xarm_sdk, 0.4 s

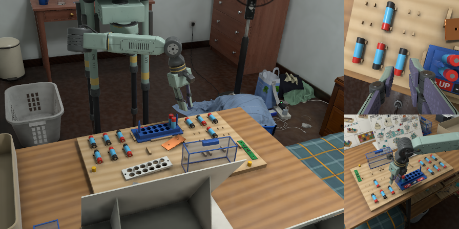R 680 147 115, 20 21 -96, 29 -94 -15, 23. Base. Camera 1818 -359 833, -79 31 -53, 34 94 4
arm.set_servo_cartesian([679.6, 147.2, 115.3, -171.0, -14.3, 15.0])
arm.set_gripper_position(166)
base.move(0.0, 0.0, 0.0)

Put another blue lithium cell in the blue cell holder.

arm.set_servo_cartesian([701.0, 207.0, 89.7, -177.6, 8.9, 5.9])
